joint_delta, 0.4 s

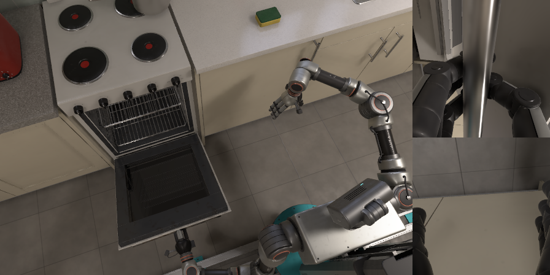R joints 106 15 -93 63 -77 98 139, 614 -58 634, 0 0 -100, 0 100 0, 126, tips 0 -75 145, 23 74 147, 0 74 147, -23 74 147. L joints -17 3 73 99 -77 71 -82, 306 615 420, 100 0 -4, 4 0 100, 0, tips 0 -2 141, 23 5 141, 0 -12 148, -23 6 141. Torso joints 196. Base. Camera 50 502 1913, 39 -10 -91, -32 -95 -3

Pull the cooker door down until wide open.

R500501500501500500500500 L523471515321566574293500t500482487i500502499m500522491r500503498 B500500500
